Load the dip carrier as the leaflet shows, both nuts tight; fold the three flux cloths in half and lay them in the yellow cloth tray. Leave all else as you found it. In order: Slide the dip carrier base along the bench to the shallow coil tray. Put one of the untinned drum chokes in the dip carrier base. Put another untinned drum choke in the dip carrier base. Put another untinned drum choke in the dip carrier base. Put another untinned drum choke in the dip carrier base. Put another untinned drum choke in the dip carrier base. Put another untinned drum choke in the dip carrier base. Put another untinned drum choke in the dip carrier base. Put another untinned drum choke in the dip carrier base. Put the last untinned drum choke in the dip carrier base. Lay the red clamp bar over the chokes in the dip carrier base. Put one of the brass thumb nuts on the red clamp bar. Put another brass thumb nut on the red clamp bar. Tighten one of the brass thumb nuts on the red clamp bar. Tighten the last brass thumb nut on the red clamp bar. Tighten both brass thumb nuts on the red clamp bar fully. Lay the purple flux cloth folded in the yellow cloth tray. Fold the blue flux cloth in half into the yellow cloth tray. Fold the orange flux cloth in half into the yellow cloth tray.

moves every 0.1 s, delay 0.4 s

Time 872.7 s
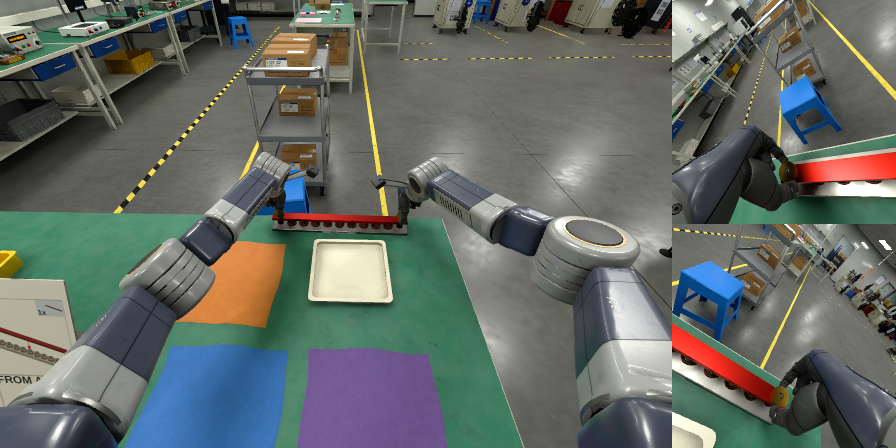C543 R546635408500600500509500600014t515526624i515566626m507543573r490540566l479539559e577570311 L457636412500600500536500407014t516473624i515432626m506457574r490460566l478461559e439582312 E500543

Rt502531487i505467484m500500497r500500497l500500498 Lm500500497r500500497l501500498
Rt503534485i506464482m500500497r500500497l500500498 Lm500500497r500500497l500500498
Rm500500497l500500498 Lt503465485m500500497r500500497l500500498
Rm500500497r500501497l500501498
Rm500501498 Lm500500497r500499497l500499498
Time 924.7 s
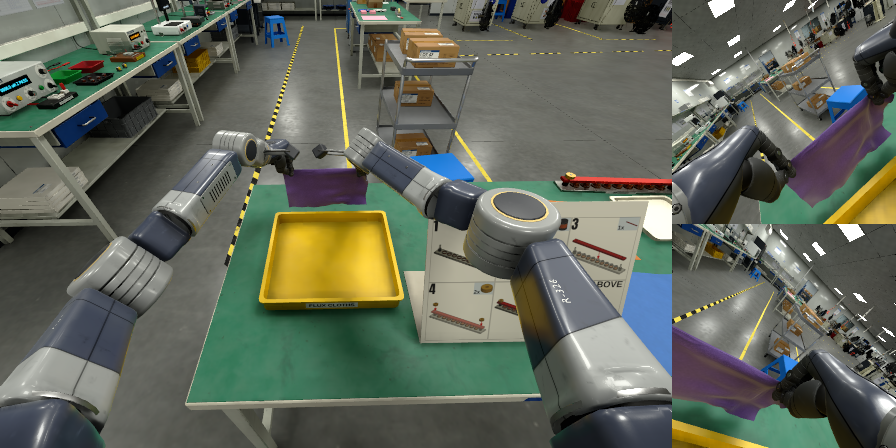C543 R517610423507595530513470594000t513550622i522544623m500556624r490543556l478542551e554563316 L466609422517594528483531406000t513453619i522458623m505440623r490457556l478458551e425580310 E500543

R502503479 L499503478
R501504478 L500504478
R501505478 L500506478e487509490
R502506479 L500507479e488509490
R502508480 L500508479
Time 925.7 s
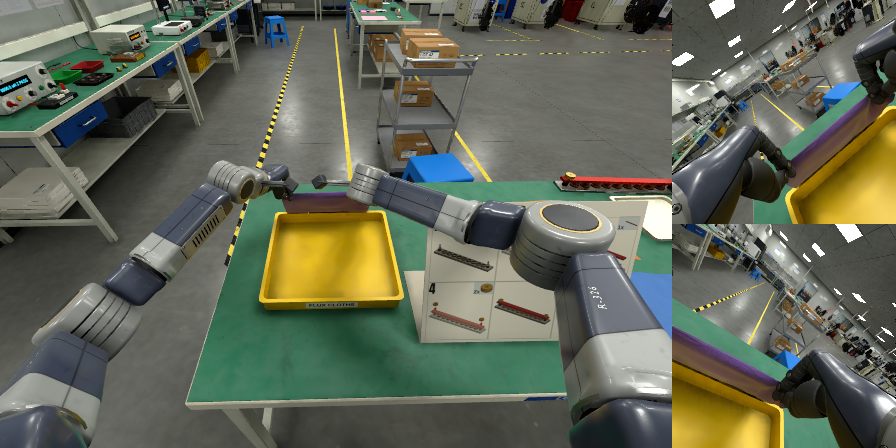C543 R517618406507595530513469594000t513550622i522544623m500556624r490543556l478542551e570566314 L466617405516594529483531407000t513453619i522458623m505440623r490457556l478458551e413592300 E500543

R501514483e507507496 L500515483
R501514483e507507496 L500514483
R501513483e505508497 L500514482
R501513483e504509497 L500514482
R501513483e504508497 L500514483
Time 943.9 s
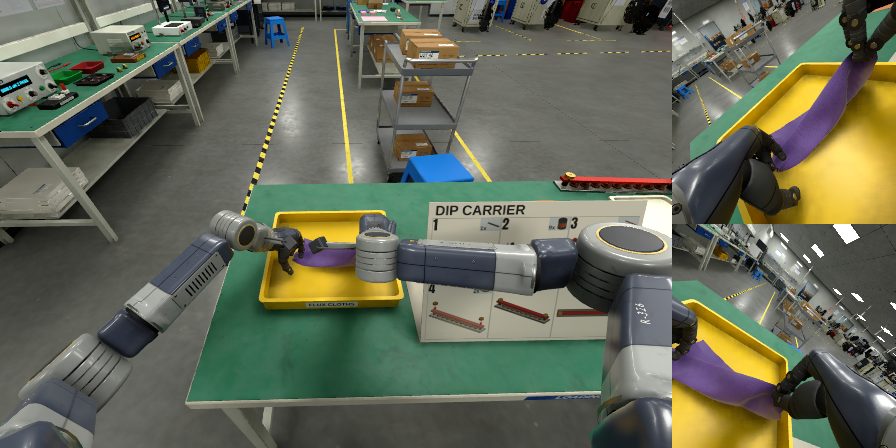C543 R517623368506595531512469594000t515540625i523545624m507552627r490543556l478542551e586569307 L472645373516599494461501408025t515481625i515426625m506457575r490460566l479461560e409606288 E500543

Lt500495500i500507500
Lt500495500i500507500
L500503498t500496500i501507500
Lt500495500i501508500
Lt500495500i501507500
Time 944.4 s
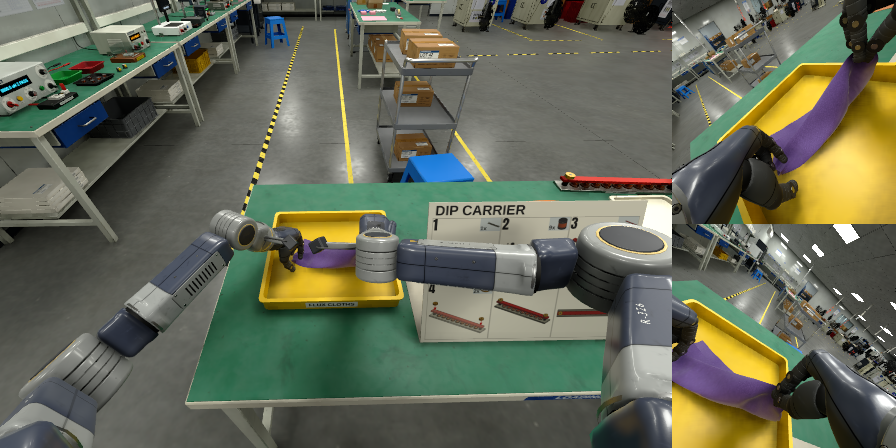C543 R517623368506595531512469594000t515540625i523545624m507552627r490543556l478542551e586569307 L472645373516599494461501408014t515472625i515431626m506457575r490460566l479461560e409606288 E500543

Lt500495500i501507500
Lt500495499i501508499
Lt500495500i501508499
Lt500495500i501507499
Li500506499
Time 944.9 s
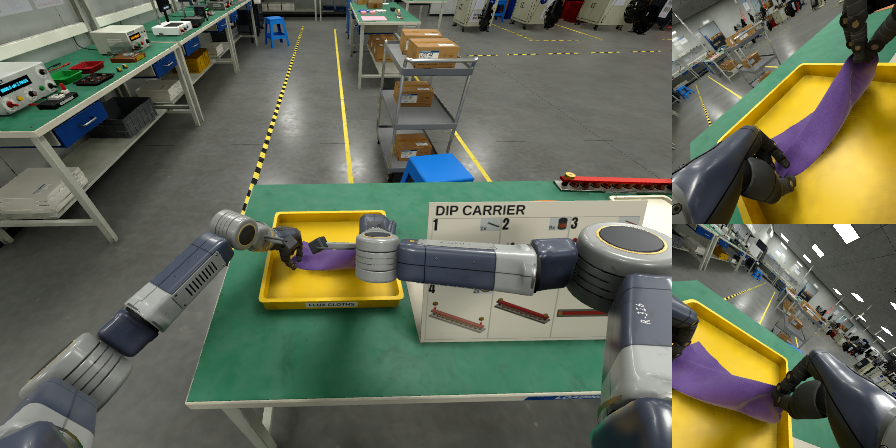C543 R517623368506595531512469594000t515540625i523545624m507552627r490543556l478542551e586569307 L472645373516599494461501408002t515465625i516440626m506457575r490460566l479461560e410606288 E500543

Lt499493499i500506498
Li500502499
Lt499493499
L500503498t501484494i503515494m500500498r500500499l500500499
Lt503470486i506529485m500500497r500500497l500500497
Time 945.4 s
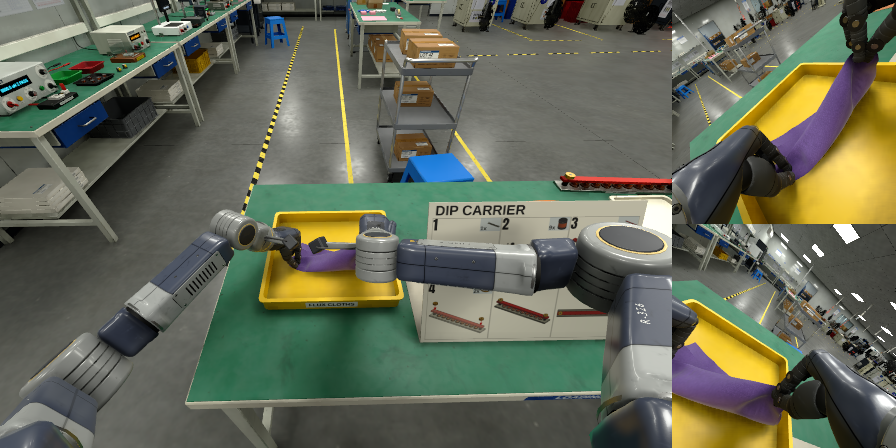C543 R517623368506595531512469594000t515540625i523545624m507552627r490543556l478542551e586569307 L472645373516599494461500408000t516460625i517448626m506457575r490460566l479461560e410605288 E500543

Lt505460477i508538475m500500497l501500497
Lm500500497r500500497
Li508536476m500500497r500500497l501499497
Lm500500497r500500497
L501500499t511473484i505521484m500500497r500500497l500500498
Lt510476487i504518486m500500497r500500497l500500498
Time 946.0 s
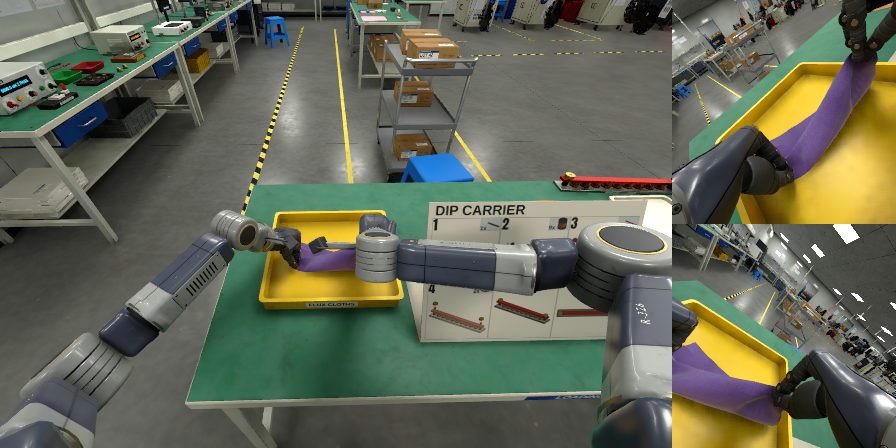C543 R517623368506595531512469594000t515540625i523545624m507552627r490543556l478542551e586569307 L472645373516598493461500408000t513459625i517452625m506457572r490460564l479461557e410606288 E500543

L502499499m500500497l500500498
Lm500500497r500499498l500499498
Lt511476486m500500497
L501499499r499499498l500499499
Lm500500497r499499499l500499499
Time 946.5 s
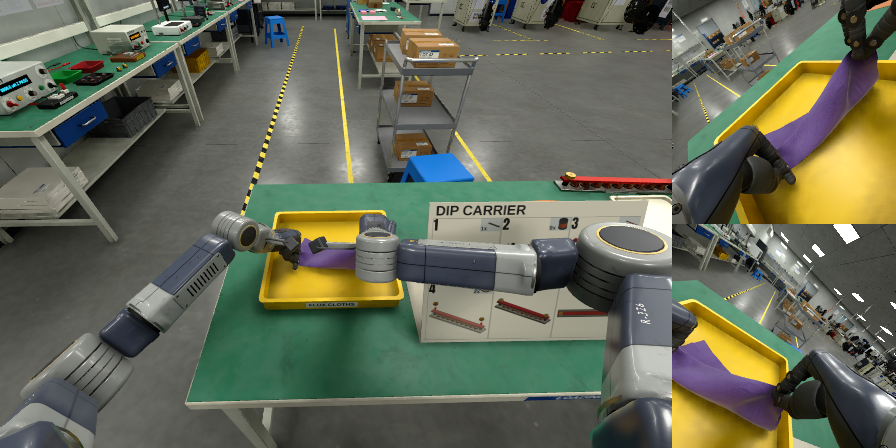C543 R517623368506595531512469594000t515540625i523545624m507552627r490543556l478542551e586569307 L472646372516599493461500408000t508445619i520467618m506455569r491460560l479460554e410606288 E500543

L502499499t511477487
Lr500498499l500499499
hold
L501500499
hold
hold
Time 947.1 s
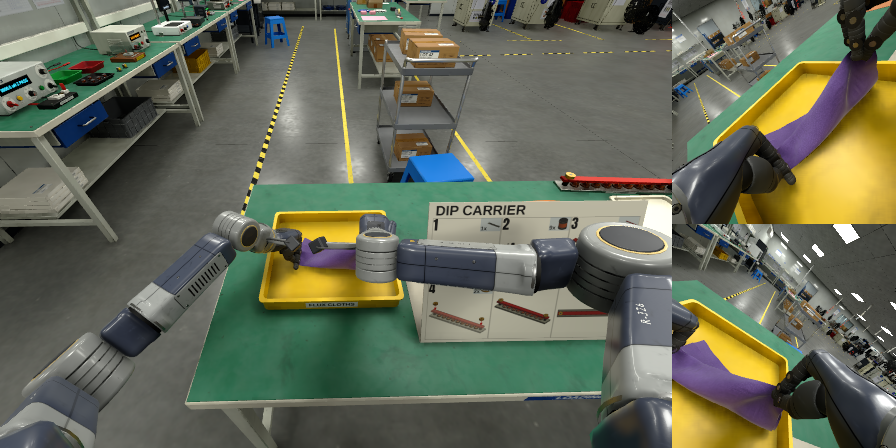C543 R517623368506595531512469594000t515540625i523545624m507552627r490543556l478542551e586569307 L473646373516599493461500408000t508444618i520468617m506452567r490459557l478459551e410606288 E500543

hold
hold
hold
hold
hold
hold
hold
hold
hold
hold
hold
Li504515488
hold
hold
hold
hold
hold
hold
hold
hold
hold
hold
hold
hold
hold
hold
Lt511479488
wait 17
Li503514489
hold
hold
hold
hold
hold
hold
L500497499
L499494498
L498491498
L498489498
L497486498
L496484498
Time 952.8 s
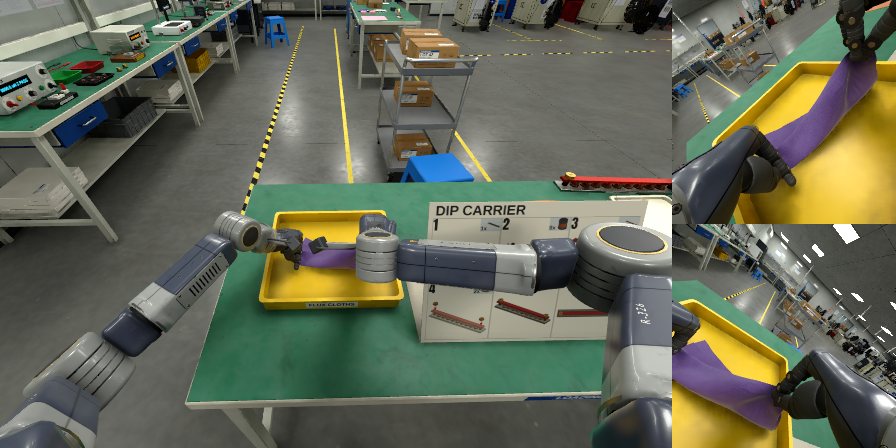C543 R517623368506595531512469594000t515540625i523545624m507552627r490543556l478542551e586569307 L473646372516599493461500408000t508443618i520470616m506452566r490457556l478458551e410606288 E500543

L496486498t507514506i497479509
L497488498500501500500t507515506i497479510m501504501r500501504l501502504
L498491498t508492496i501502500m501504502
L499494499t507495498i502501500m500501498r500499499l500499500
L500496499t506509503i500488504m500500497r500499497l500499498
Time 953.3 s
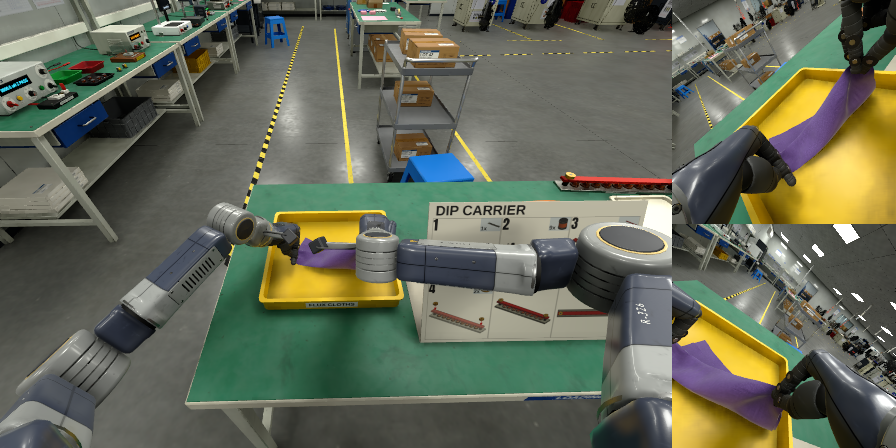C543 R517623368506595531512469594000t515540625i523545624m507552627r490543556l478542551e586569307 L472639372516599493461500408000t508443618i520470616m506452566r490457556l478458551e409604288 E500543

Lt505510504m500501500r500500501l500500501
Lt504506503i499492503m500502504r500502505l501502504
Li500495502m500501504r500501504l501501503
L500499499m500500502
L500496500t504504502i501495502r500500499
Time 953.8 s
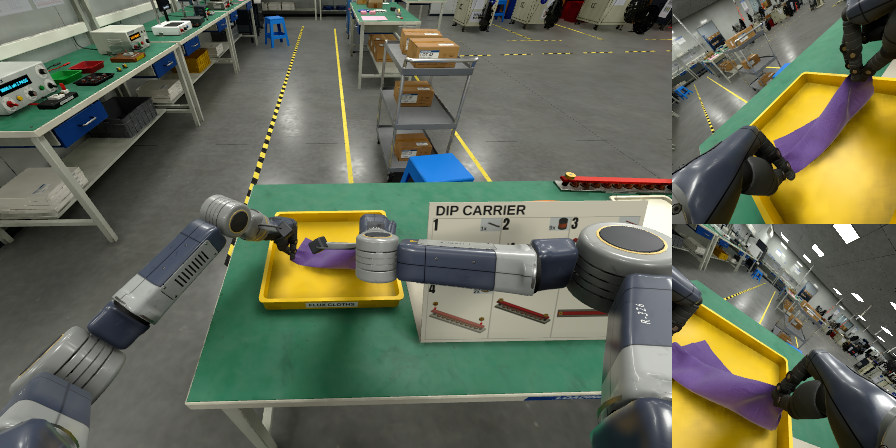C543 R517623368506595531512469594000t515540625i523545624m507552627r490543556l478542551e586569307 L471635372516599493461500408000t509449620i520460622m506455565r490457557l478458552e408603289 E500543

L500492501
L500490502t503504501
L500491501500499499500i501495502
L500494500
hold
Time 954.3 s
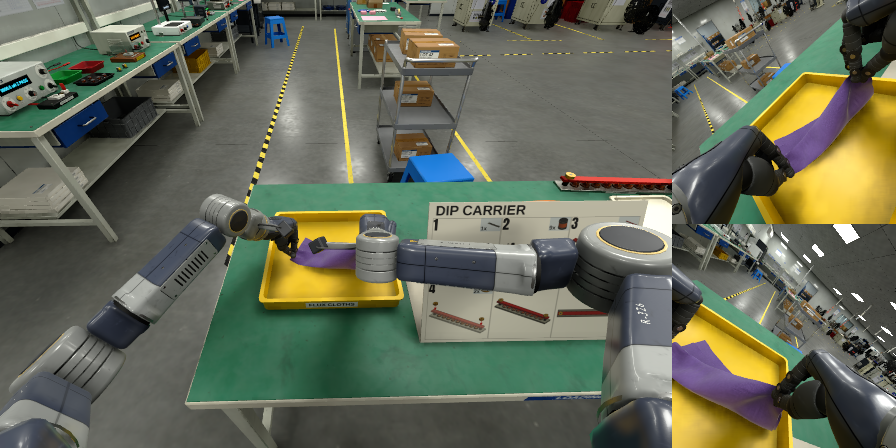C543 R517623368506595531512469594000t515540625i523545624m507552627r490543556l478542551e586569307 L471635372516599493461500408000t509451621i520457623m506456568r490459561l479460555e408602289 E500543

Lt502504502
Li501495502
Lt501504501i502496502
Lt500509503i502490504m500501504
Lt500522505i502474506m499500521r500500501
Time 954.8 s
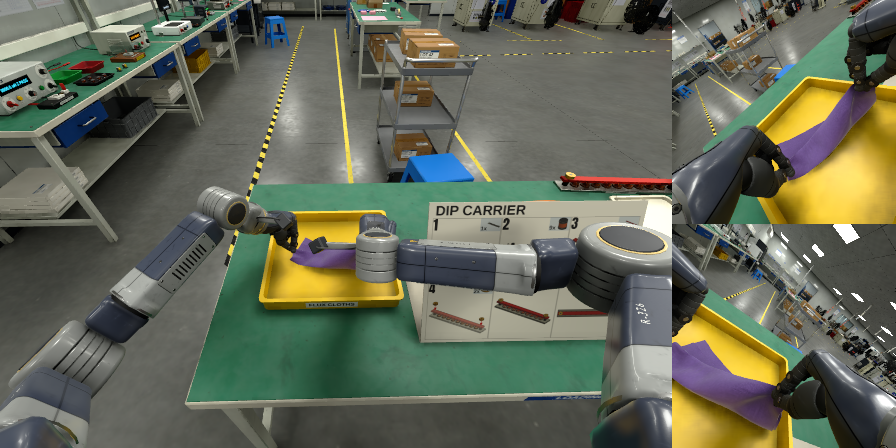C543 R517623368506595531512469594000t515540625i523545624m507552627r490543556l478542551e586569307 L471631373517598493461500408000t509451621i520456623m506456569r490459561l479460555e408601290 E500543

Lt500542504i505456502m498475548r500500502l500500501
Lt502544501i504454498m499449550r500502503l500500502
Lt504536498i502468496m501441532r500502503l500500503
Lt504521497r500501503l500500502
Lt503512497i499491497m501481500l500500502
Ll500501501
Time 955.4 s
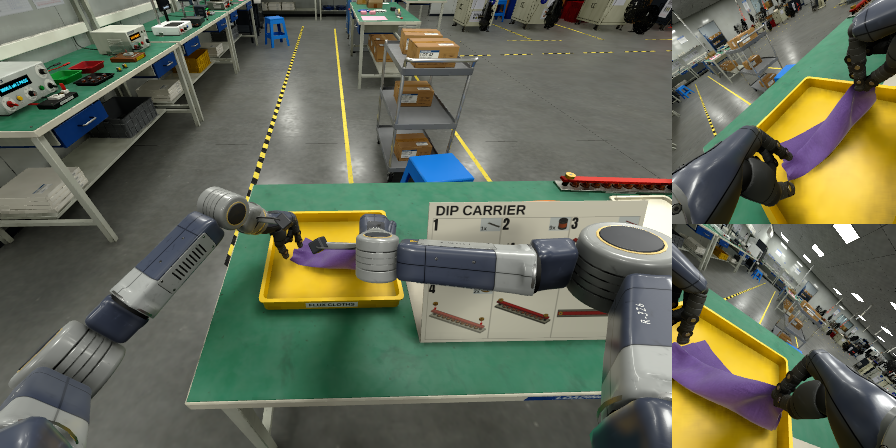C543 R517623368506595531512469594000t515540625i523545624m507552627r490543556l478542551e586569307 L471631373517598493461500408033t509482627i525421630m505447606r490459562l479460556e408601290 E500543

Lt501503499i499496499r500499501
Ll500501501
hold
hold
Lt501499500i499500500
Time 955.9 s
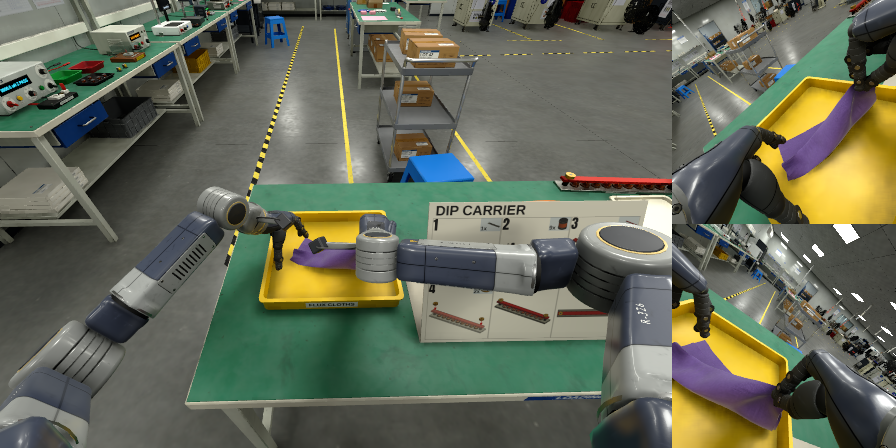C543 R517623368506595531512469594000t515540625i523545624m507552627r490543556l478542551e586569307 L471631373517598493461500408096t514513623i525396625m506394625r490460565l479460559e408601290 E500543

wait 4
L500500500t500490502i500507501m500505500
L501500501t500481502i500515501m500512500
L502500502i500514501m500512500
L502500502501499501500t500488500i500512500m500512500
L503500502501498501500t500488500i500512500m500512500
L504500503t500493500i500512500m500512500
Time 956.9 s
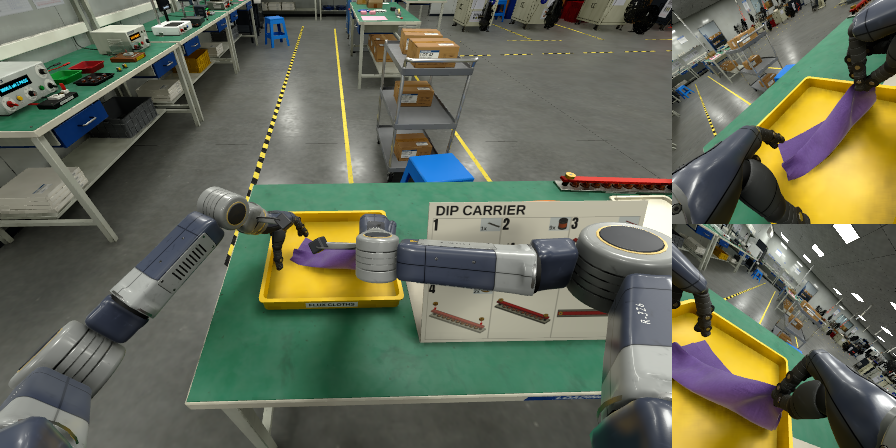C543 R517623368506595531512469594000t515540625i523545624m507552627r490543556l478542551e586569307 L471632373517598493461500408096t515510623i524396625m506395625r490460566l478461560e408601290 E500543

L503501504500499501500t500494500i500510500m500512500e502495505
L503501504500498501500t500497500i500505500m500505500
L503501504t500497500i500503500m500505500
L503500504501498500500t500502500i500501500m501500500
L503500504t500495499i500504499m500504499r500500499l501500499
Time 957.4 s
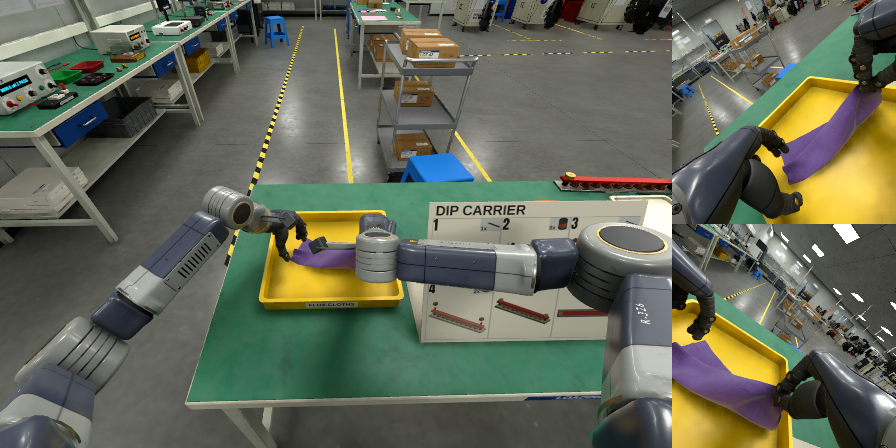C543 R517623368506595531512469594000t515540625i523545624m507552627r490543556l478542551e586569307 L472632375516599494463501407055t515487625i524418625m506415625r490460566l478461560e409601292 E500543

L503501503500499501500t500498500i500501500m500502500r499500500l501500500
L503502502500499501500t500494500i500502500m500503500l500500499
L503503500t499500500i500498500m500500501l500500501
L502505499t500501500
L501505499t500502500i500498500m500499500
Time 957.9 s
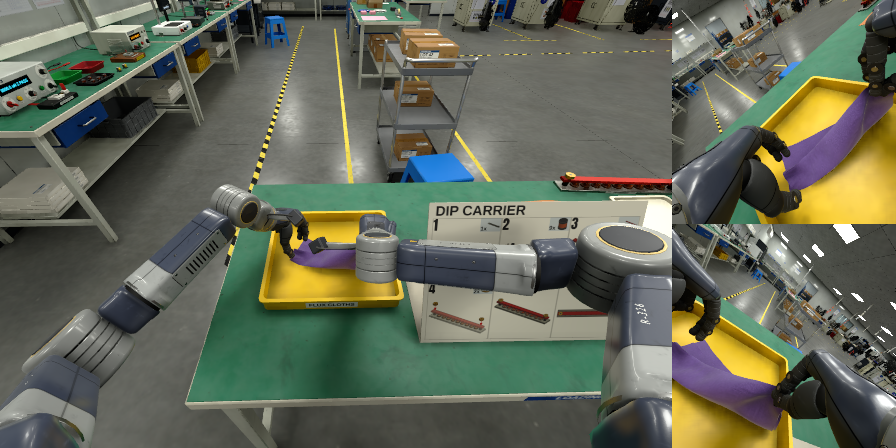C543 R517623368506595531512469594000t515540625i523545624m507552627r490543556l478542551e586569307 L474633377515599495466501406046t515485624i524425625m506422625r490460566l479461560e410599294 E500543

L501504499
L501503499
L501502499
L501501499
hold
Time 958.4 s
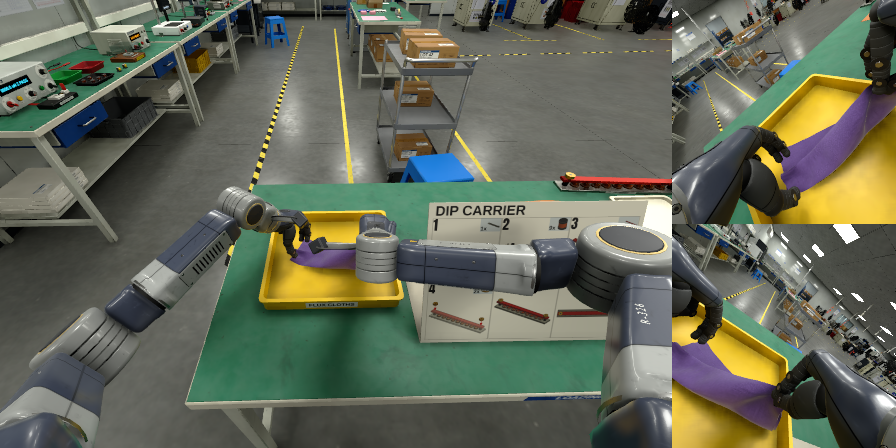C543 R517623368506595531512469594000t515540625i523545624m507552627r490543556l478542551e586569307 L475635378514599495467500406043t515482624i524424625m506424626r490460566l479461560e412600294 E500543

L500500499
hold
hold
L501502499
L501506499500499500500
L501507498
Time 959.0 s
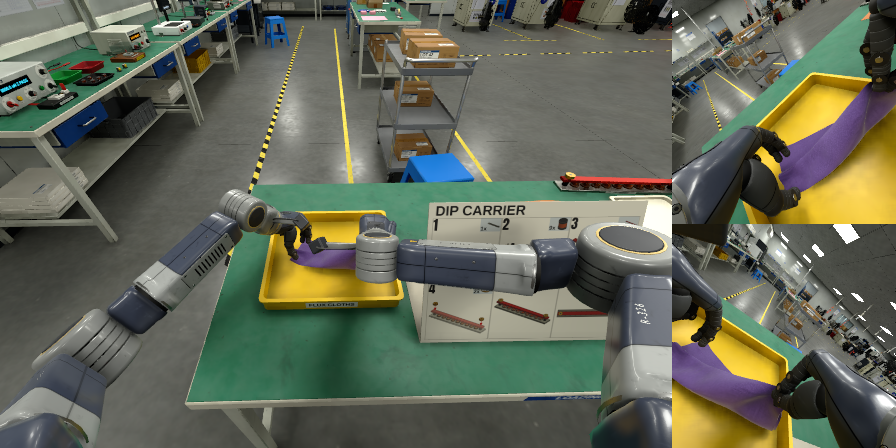C543 R517623368506595531512469594000t515540625i523545624m507552627r490543556l478542551e586569307 L475637378514599495467500406044t515482624i524424625m506424625r490460566l479461560e412600294 E500543

L501507498
L500506499
L500507499
L501507499
L501507499
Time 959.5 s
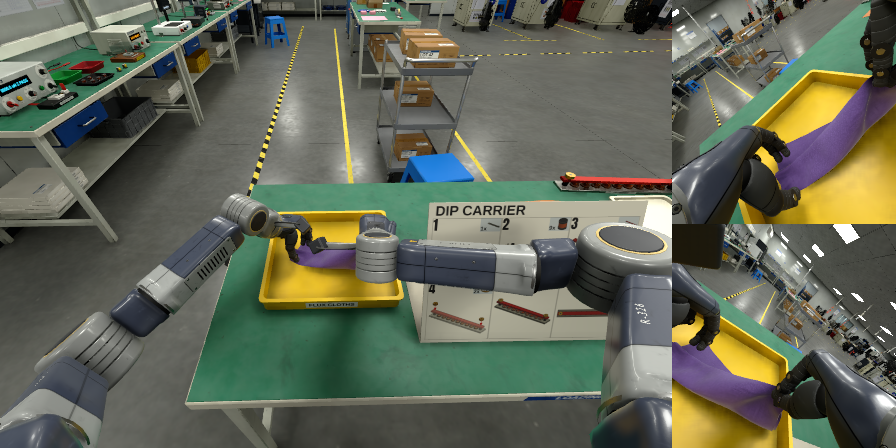C543 R517623368506595531512469594000t515540625i523545624m507552627r490543556l478542551e586569307 L475639378514599495468500405044t515482624i524424625m506424625r490460566l479461560e413601294 E500543

hold
hold
hold
hold
Lt500496500i500504500m500504500
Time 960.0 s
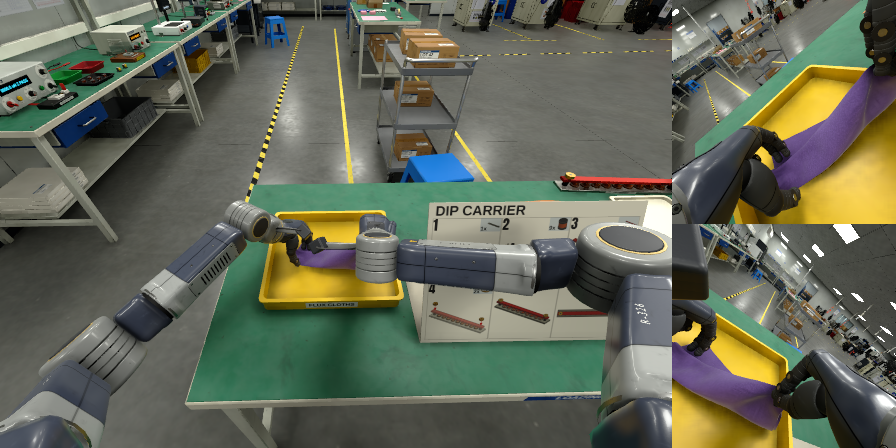C543 R517623368506595531512469594000t515540625i523545624m507552627r490543556l478542551e586569307 L476643378514599495468500405044t515482624i524424625m506424625r490460566l479461560e414603293 E500543

Lt500495500i500505500m500505500
Lt500495500m500505500
Lt500496500i500504500m500505500
Lt500496500i500504500m500505500
Lt500496500i500504500m500505500
Lt500496500i500504500m500505500
Lt500496500i500504500m500505500
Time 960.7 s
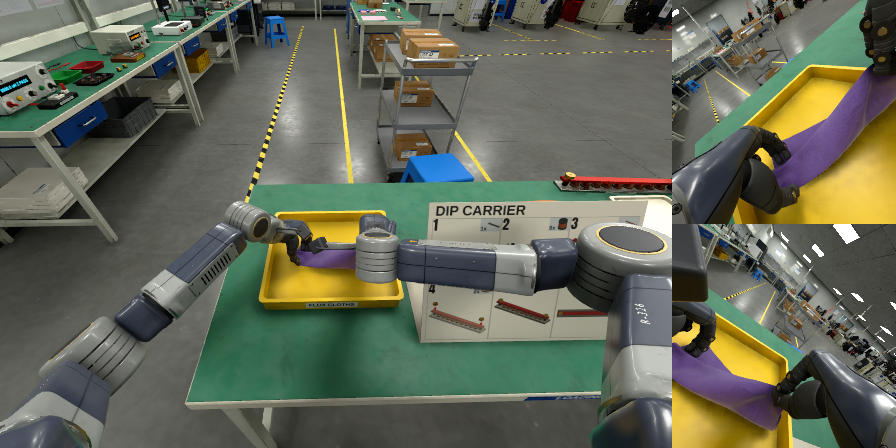C543 R517623368506595531512469594000t515540625i523545624m507552627r490543556l478542551e586569307 L476643378514599495467500405035t515478624i524428625m506428625r490460566l479461560e414603293 E500543

Lt500496500i500504500m500505500
Lt500495500i500505500m500505500
Lt500496500i500505500m500505500
Lt500495500i500505500m500505500
Lt499495500i500505500m500505500
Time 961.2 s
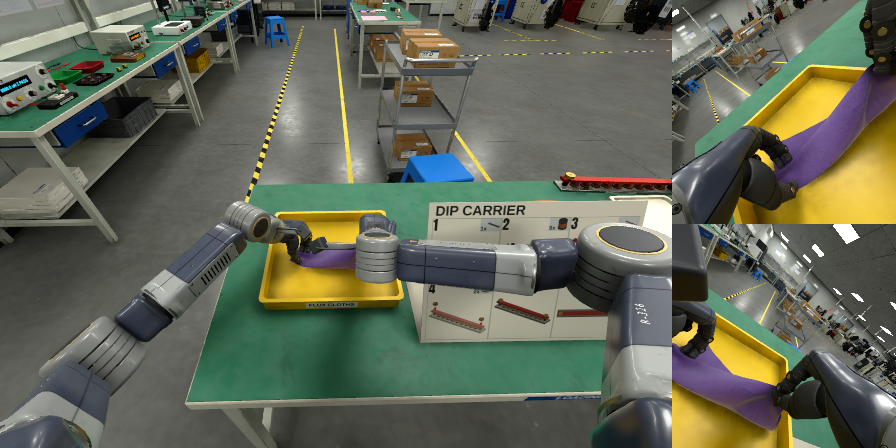C543 R517623368506595531512469594000t515540625i523545624m507552627r490543556l478542551e586569307 L476643378514599495467500405022t515473624i524434625m506436625r490460566l479461560e414603293 E500543

Lt499495500i500505500m500505500
Lt500495500i500505500m500505500
Lt500495500i500505500m500505500
Lt500494500i500505500m500506500
Lt500494500i500506500m500506500
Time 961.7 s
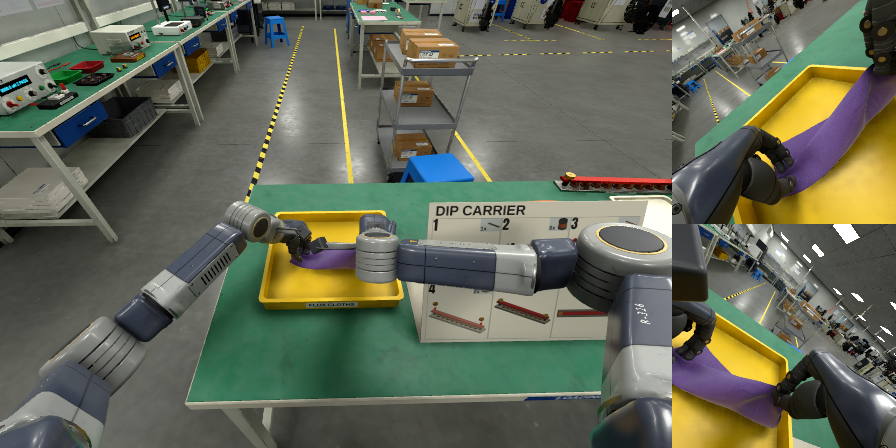C543 R517623368506595531512469594000t515540625i523545624m507552627r490543556l478542551e586569307 L476643378514599495467500405008t515466625i524441625m506444625r490460566l479461560e414603293 E500543

Lt500492499i500506499
Lt500493499i499504499m500504498
Lt501481493i497507497m499511494r500500499l500500498
Lt503467485i495513494m497518489r500500497l501500497
Lt505458477i494517491m496523485
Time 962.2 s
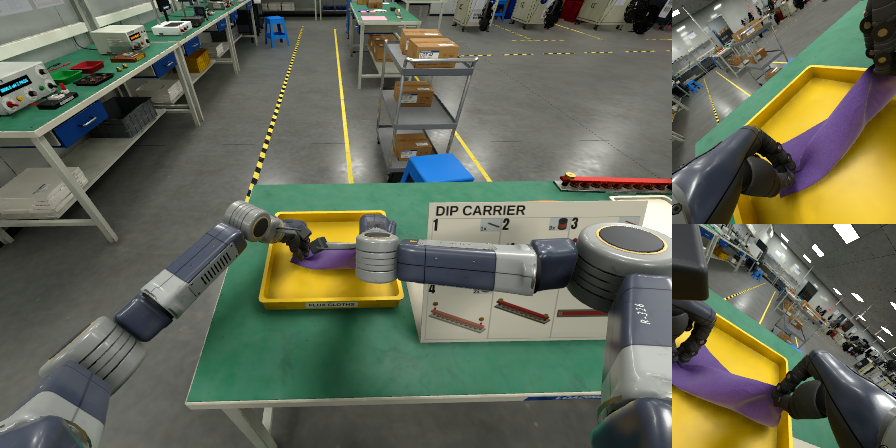C543 R517623368506595531512469594000t515540625i523545624m507552627r490543556l478542551e586569307 L476643378514599495467500405000t515462626i524449626m507449627r490460566l479461560e414603293 E500543

Lr500500497l501499497
Lr500500497
Li495513493l501500498
Lr500500497l500500498
Ll500500498
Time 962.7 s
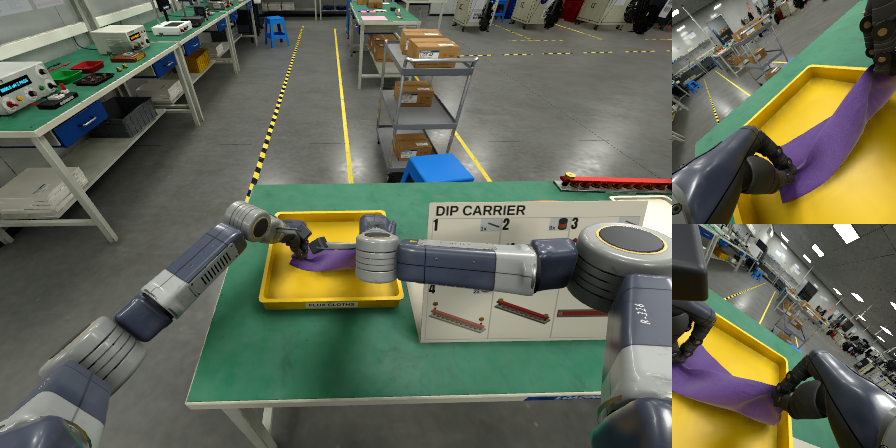C543 R517623368506595531512469594000t515540625i523545624m507552627r490543556l478542551e586569307 L476643378514599495468500405000t515459625i523455624m507449627r490460564l479461558e414603293 E500543

Lr500499497l500500498
Lr500499497l500499498
Ll500499498
Lr500499498
Lr500499499l500499499
hold
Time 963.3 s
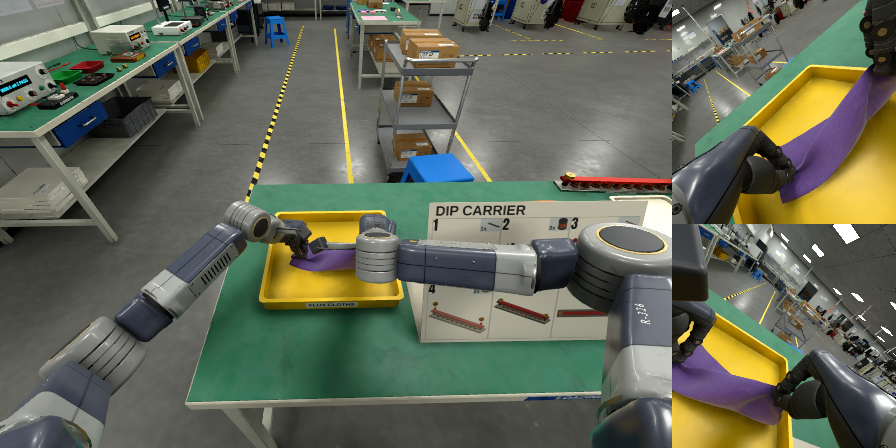C543 R517623368506595531512469594000t515540625i523545624m507552627r490543556l478542551e586569307 L476643378514599495468500405000t514458625i522455624m506449627r490460559l479460553e414603293 E500543

Lr500498499
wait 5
L500498498500500499500
L499495498
L497493498501501499500
L497490498501502498500
L496488498501503498500e494494501
L495486498501503498500
